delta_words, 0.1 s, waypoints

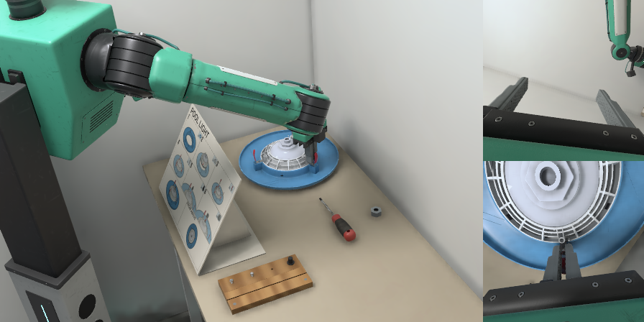R 94 1147 1604, 0 100 0, 66 0 76, 7. L -298 796 1609, 95 -27 14, 27 96 2, 110. Base. Camera 1202, -6 58 81, 99 10 0

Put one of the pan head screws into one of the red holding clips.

R down 2 near 1 ccw 8 close 7 L right 0 tipaway 0 B500500500
